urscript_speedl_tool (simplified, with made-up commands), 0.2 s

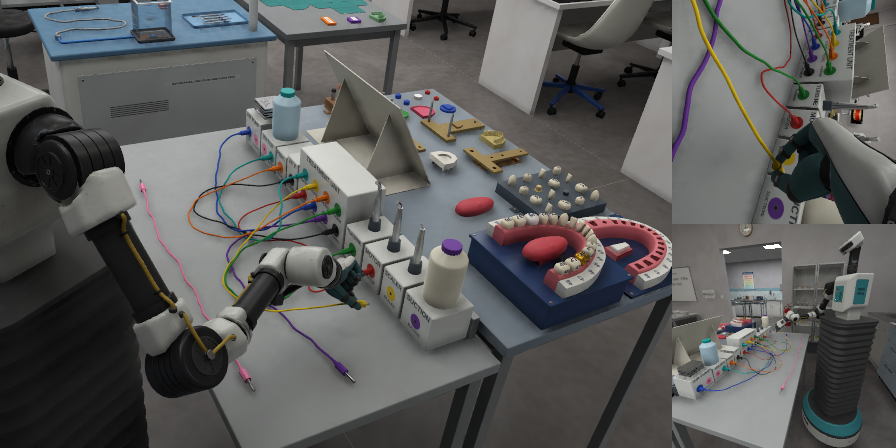R 127 938 1079, 65 76 1, -11 9 99, 0, tips 16 36 124, 19 59 126, 7 45 63, -10 43 56, -22 42 51. Base. Camera 1022, 5 57 82, 100 -9 0

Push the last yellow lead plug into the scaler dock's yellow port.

speedl(in_tool([-0.026, 0.061, 0.044, -0.54, -0.17, -0.40]), a=5)
rq_move(254)
set_thumb([0.000, 0.000, 0.000])
set_index([0.000, 0.000, 0.000])
set_middle([0.000, 0.000, 0.000])
set_ring([0.000, 0.000, 0.000])
set_little([0.000, 0.000, 0.000])
set_base([0.000, 0.000, 0.00])
